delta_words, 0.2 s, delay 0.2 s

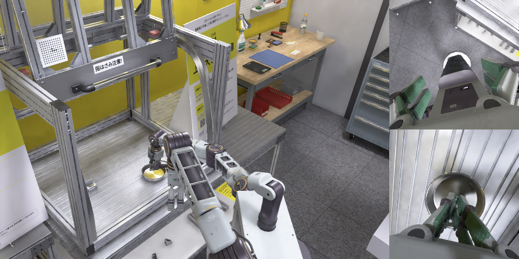R -169 1480 1718, -7 99 7, 74 10 -67, 9. L -18 931 920, 0 100 0, -2 0 100, 112. Camera 1555, 3 57 82, 100 -5 0

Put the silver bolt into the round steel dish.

R right 1 down 5 away 2 tipaway 0 close 9 L right 0 tipaway 0
